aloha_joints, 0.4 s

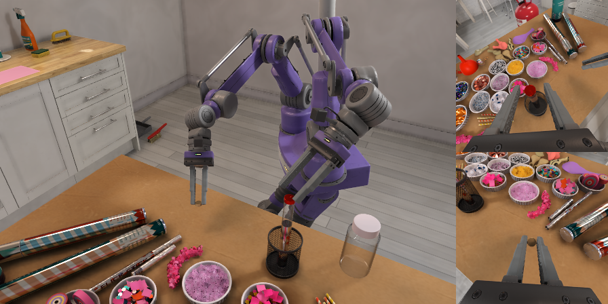R joints -48 38 103 25 51 135, 412 445 79, 9 69 -72, 99 -15 -2, 19. L joints 82 -5 95 51 70 104, 207 619 241, 69 25 -68, 28 -96 -7, 48. Torso joints 299. Camera 401 1168 712, -9 -83 -55, -99 11 -1
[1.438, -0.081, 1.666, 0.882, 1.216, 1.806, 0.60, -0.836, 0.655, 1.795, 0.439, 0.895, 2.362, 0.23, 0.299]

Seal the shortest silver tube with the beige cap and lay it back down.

[1.228, -0.068, 1.578, 0.684, 1.123, 1.370, 0.60, -0.691, 0.505, 1.726, 0.732, 0.846, 2.080, 0.00, 0.299]
